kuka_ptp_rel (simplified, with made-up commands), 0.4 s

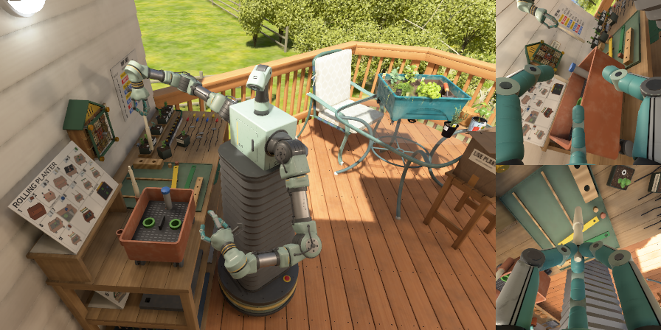R joints 128 83 -104 82 -151 151 -57, 359 -613 1229, 1 0 -100, -99 12 -1, 4, tips 0 -10 146, 8 5 146, -9 5 146. L joints 17 44 -20 97 -72 92 130, 390 154 1077, -12 -99 0, -86 10 -50, 67, tips 0 42 146, 36 -21 147, -36 -21 146. Torso joints 489. Base. Camera 752 900 1999, -47 -64 -61, -81 58 1

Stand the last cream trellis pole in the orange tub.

R: PTP_REL {A1 4.69, A2 -6.99, A3 -4.79, A4 8.89, A5 14.27, A6 -5.48, A7 19.53}
R: GRIP(11.0)
L: PTP_REL {A1 0.00, A2 -0.02, A3 -0.01, A4 0.04, A5 -0.02, A6 -0.05, A7 0.05}
L: GRIP(67.5)
